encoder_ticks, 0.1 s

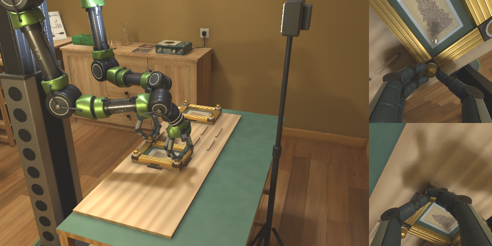R joints -9 7 90 17 -64 151, 553 -118 891, -4 -3 -100, -81 -58 6, 2, tips 0 -10 140, 12 2 142, -12 16 147. L joints -24 0 98 36 -110 75, 383 26 887, 4 4 -100, -74 -67 -5, 14, tips 0 19 144, 12 -16 147, -12 -10 146. Torso joints 741. Camera 888 -1212 1572, -25 87 -43, 96 27 -1
1942,2129,3069,2241,1321,3765,2,0,-10,140,12,2,142,-12,16,147,1773,2042,3162,2456,793,2902,14,0,19,144,12,-16,147,-12,-10,146,741

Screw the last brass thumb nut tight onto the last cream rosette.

1938,2126,3068,2241,1321,3765,14,0,-17,142,12,11,144,-12,23,148,1778,2017,3192,2469,893,3037,16,0,20,143,12,-16,147,-12,-10,146,741
